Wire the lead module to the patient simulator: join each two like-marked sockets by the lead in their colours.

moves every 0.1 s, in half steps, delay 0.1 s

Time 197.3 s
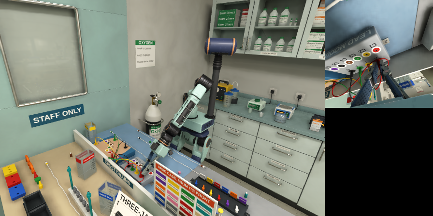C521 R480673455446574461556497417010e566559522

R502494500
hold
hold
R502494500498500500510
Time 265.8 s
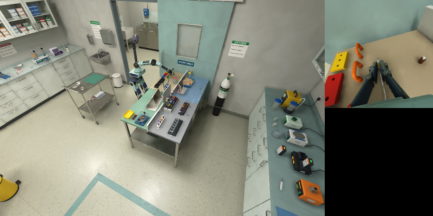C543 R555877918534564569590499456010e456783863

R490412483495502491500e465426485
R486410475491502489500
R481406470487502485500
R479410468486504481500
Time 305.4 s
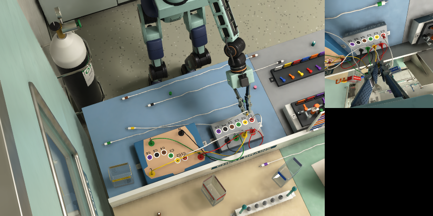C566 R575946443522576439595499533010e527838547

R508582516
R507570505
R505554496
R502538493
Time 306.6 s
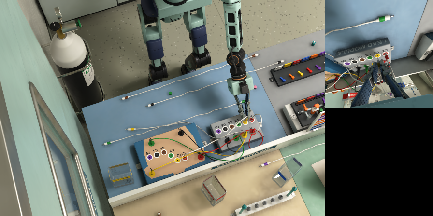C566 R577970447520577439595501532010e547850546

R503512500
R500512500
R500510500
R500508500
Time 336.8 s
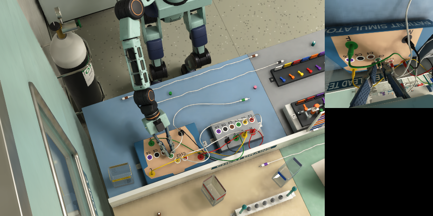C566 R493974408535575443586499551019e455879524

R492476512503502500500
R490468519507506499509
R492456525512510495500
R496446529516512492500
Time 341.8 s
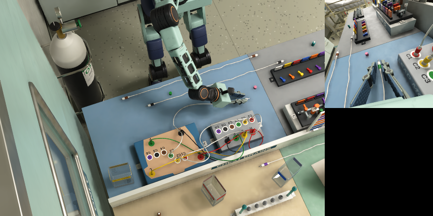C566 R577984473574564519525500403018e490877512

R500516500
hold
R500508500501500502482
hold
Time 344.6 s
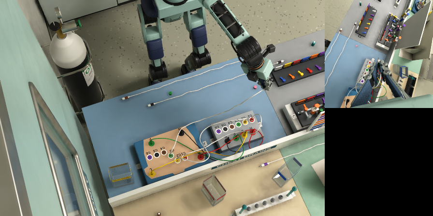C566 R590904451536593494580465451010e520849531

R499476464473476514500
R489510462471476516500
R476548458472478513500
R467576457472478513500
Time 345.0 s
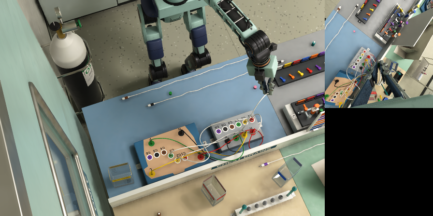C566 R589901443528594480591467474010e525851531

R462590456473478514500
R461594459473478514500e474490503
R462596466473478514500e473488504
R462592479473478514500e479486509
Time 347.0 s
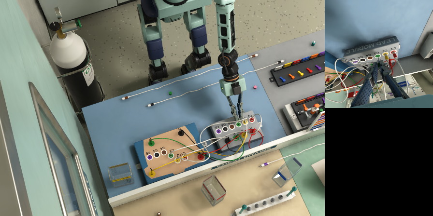C566 R570969445521577439595500532010e541848543

R502502496
hold
hold
hold
R500506500497500505500
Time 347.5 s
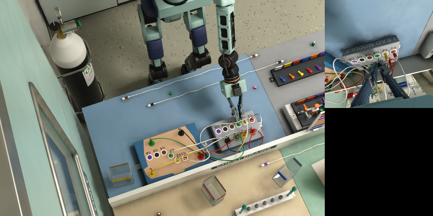C566 R570969444521577439595500533010e541849542

R500510500495500509500
R503510500495500507500
R502512499498500504500
R499512498
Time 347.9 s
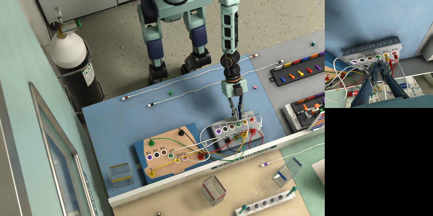C566 R570971444518576437594505533010e547851544

R500512500
hold
hold
hold
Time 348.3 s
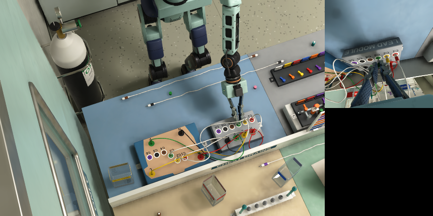C566 R570972444517576437594506533010e549853544

R500514500
R500524500
R500534500
R498540501
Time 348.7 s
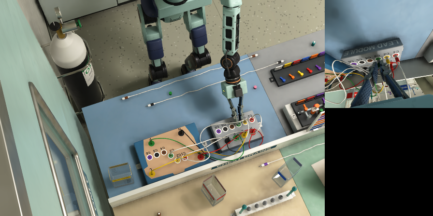C566 R570973444518575436594505533010e550854544

R498542501
R498538501
R498524501
R498512501
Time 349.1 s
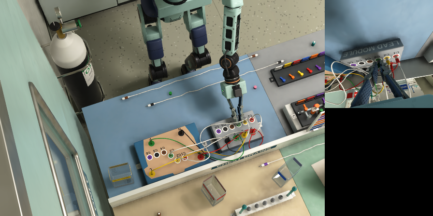C566 R570974444518574435594505532010e552855544

R498504501
R498498501
hold
R498498501
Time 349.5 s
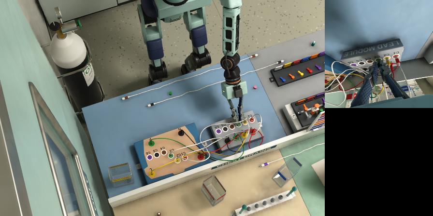C566 R570974444517576437594505533010e550854543

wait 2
R498508501
R498520501
R498536501
R498546501
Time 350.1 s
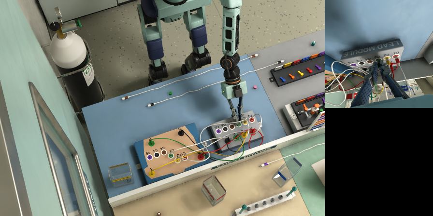C566 R570974444518575437594505533010e551855543

R498546501
hold
hold
R498530501
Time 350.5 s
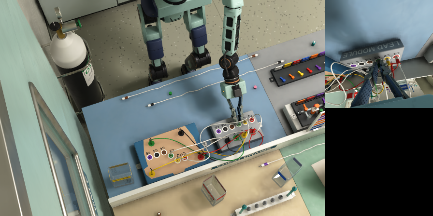C566 R570975444519573434594505533010e554857544

R498514501
R498504501
R498496501
R498494501
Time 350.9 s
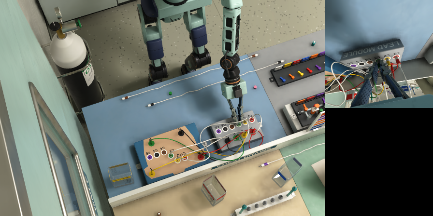C566 R570975444518576437594505533010e550854543

hold
hold
R498494501498500501510
R498494501500500500509
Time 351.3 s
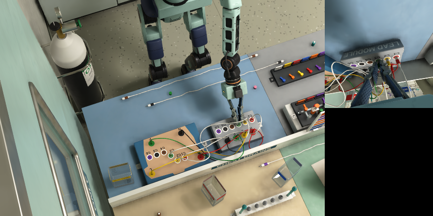C566 R570975444517576438594505533010e550854543

hold
hold
hold
hold
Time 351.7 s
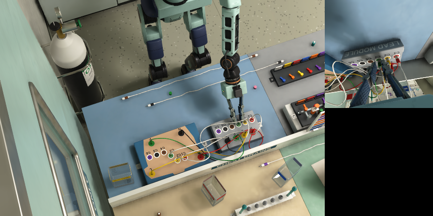C566 R570974444517576438594505533019e549853543

hold
R500496503
R498488507
R496476514500498503500
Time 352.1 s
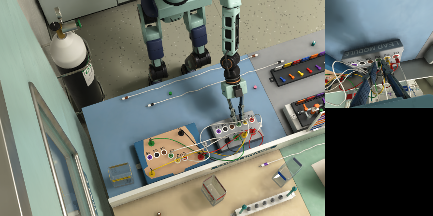C566 R570973445517576438594505533019e549852544

R492468522504494507509
R480464529506490513500
R469462531510488518500
R456472531513484523500
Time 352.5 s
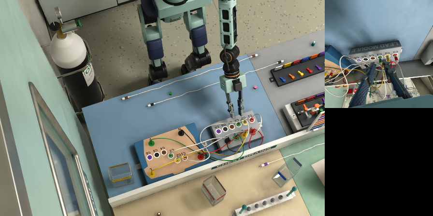C566 R567966450515579441592511538028e544846547

R439480527513480525500
R424490524514478527500
R417500522516478529500
R416506520516478529500e428492484
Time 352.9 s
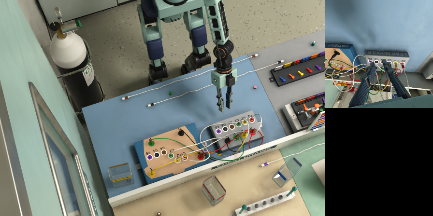C566 R550963456505588452580525555028e522838545

R414506521514478527500
R413504520514478527500
R414506521516478529500
R414506521516480529500
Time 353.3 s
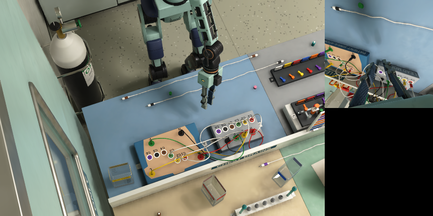C566 R531964460494592462563534570028e510837544

R413506523516480529500
R414504521513480528500
R414504519513478528500
R413504520514478530500
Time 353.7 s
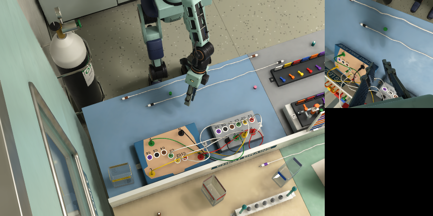C566 R515965464481593468545537581028e507836544

R413504520516480529500
R413504520516480529500
R416504520514478530500
R414504521514478530500
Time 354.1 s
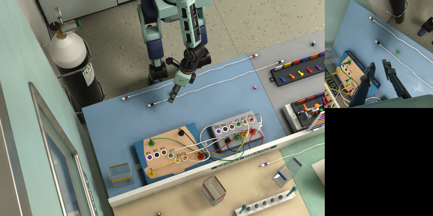C566 R495965469466590474523534591028e504836544

R416504520513480528500
R411504521514480530500
R413504520516478529500e492506491
R416502520514478527500e491508489
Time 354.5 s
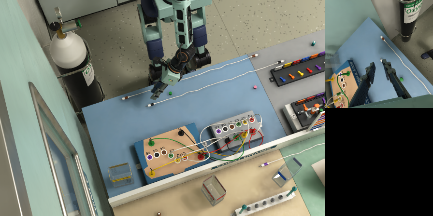C566 R476966473451584477500527596028e504837543

R414502521513478528500e495508488
R417504519514478530500e500512484
R422508518513480528500e501518479
R433518516512482527500
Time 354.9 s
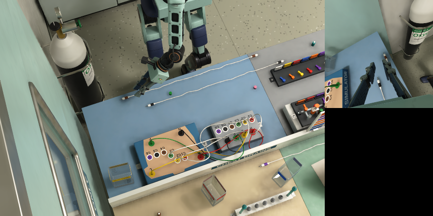C566 R455968478437573476477512597028e502840539

R448526512512482524500
R467530507510486518500
R481530505506490513500
R493524504503494510500
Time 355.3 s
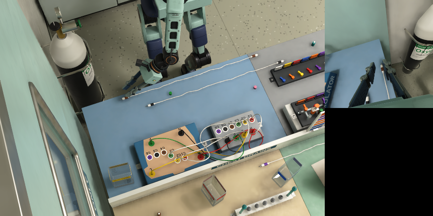C566 R447974480430566473466502594028e503846532

R498518501
hold
R500502500
hold
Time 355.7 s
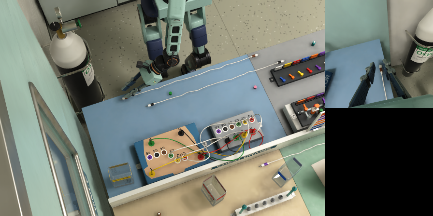C566 R446976480428564473465500594028e504849529

hold
hold
R500510500500500500490
R500520500
R502532499500502500500
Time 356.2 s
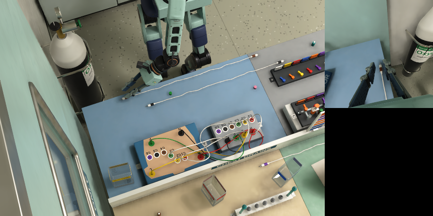C566 R447977480428564473465500594025e504849529

R502540499500504500500
R502538499500504500500
R500532500
R500522500
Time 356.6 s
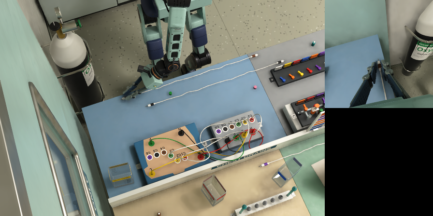C566 R447985480428564475467500594018e504856523

R500516500
hold
R500508500502500499491
R500508500502500499491
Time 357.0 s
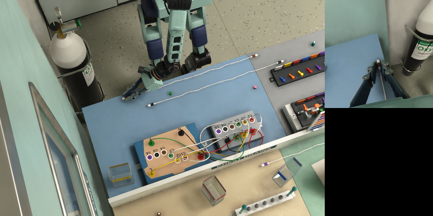C566 R447987480427564475467500594018e505858521

R500508500500500497491
R500508500500500497494
R500508500502500499495
R500508500502500499495
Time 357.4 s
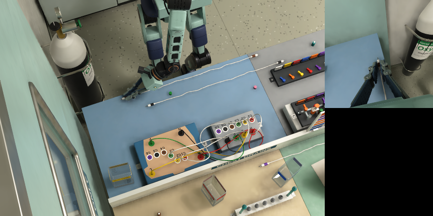C566 R447987480427564475467500595010e505858521

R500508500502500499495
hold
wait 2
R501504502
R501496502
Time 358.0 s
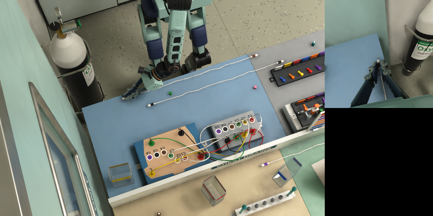C566 R447987480427564475468500595010e505858521

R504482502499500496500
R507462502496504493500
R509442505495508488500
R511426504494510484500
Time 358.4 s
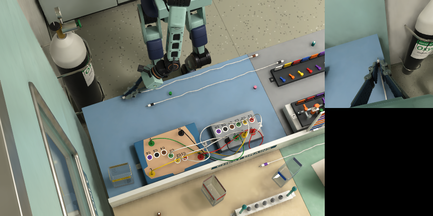C566 R448983480429566475469502595010e504854525

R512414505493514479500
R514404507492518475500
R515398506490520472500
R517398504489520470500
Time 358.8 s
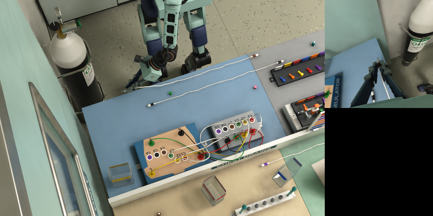C566 R451965481437575478479511597011e500837543

R517394504490520469500
R515394506491520471500
R515396506491520471500
R517396504490520469500
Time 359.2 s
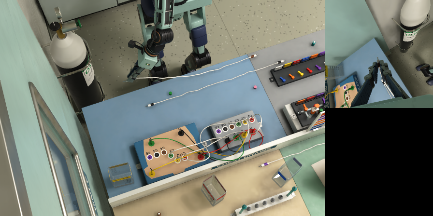C566 R455939482454587480500523597010e496825569

R518398503490520469500
R520402499489520470500
R521420488490520472500
R518442472491520471500
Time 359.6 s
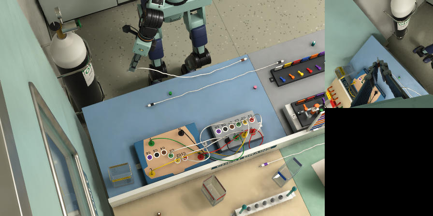C566 R459917483471593478520529594010e497822579

R519470451490520469500
R522494433489520470500
R524516418489520470500
R523530408489518470500
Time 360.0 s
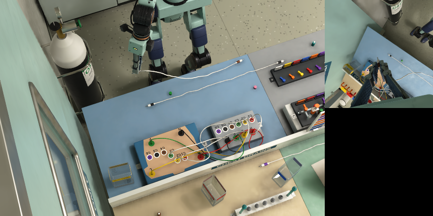C566 R464911471489596474541528587010e493825569

R524536403487518472500
R525536399487520472500e461536431
R527536400487520472500
R524538403487520472500
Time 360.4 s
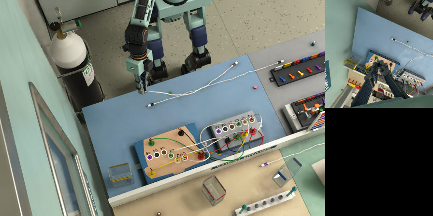C566 R469919449506594467559523578010e485833553

R525538402486520470500
R525536402486520470500
R524536400486520470500
R524536400487520472500
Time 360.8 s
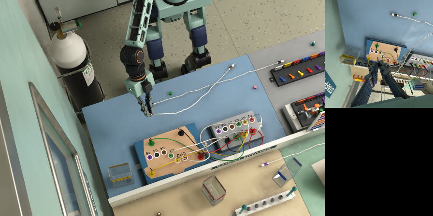C566 R474926431519589459572516568010e480841543

R524536403488518473500
R523536414488516476500
R522542435490514482500
R519548463494510487500
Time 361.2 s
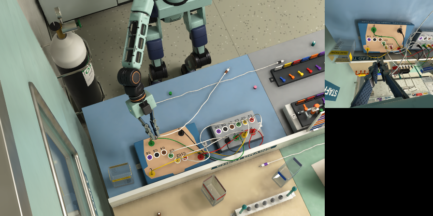C566 R479934410530581449583504556010e475855529

R516554494495506491500
R512562521
R510570534
R510574534500500500500
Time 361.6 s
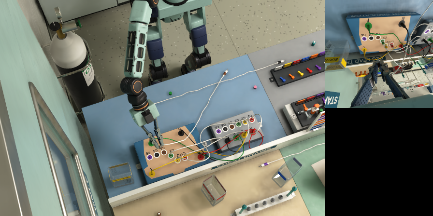C566 R483948408533576445586500552010e471860528

R509576524
R509570511
R507558499
R506544495
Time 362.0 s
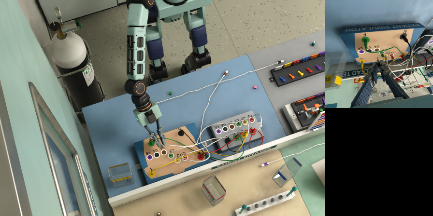C566 R485962412533576445586500552010e468863527

R505526496
R503512497
R502504499
hold
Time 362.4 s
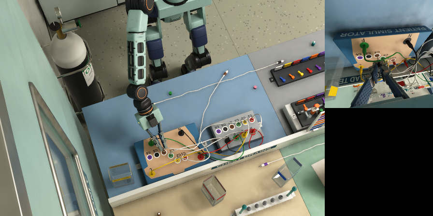C566 R486968412533577445586500552010e467867524

hold
hold
R500494500
R500486500
R500472500
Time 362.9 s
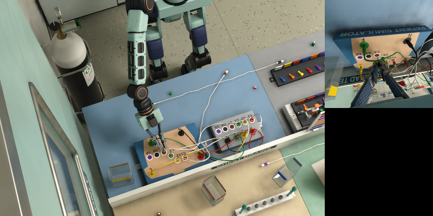C566 R486967412533577445586500552010e467866525

R500462500
R500458500
R499460498
R498470501
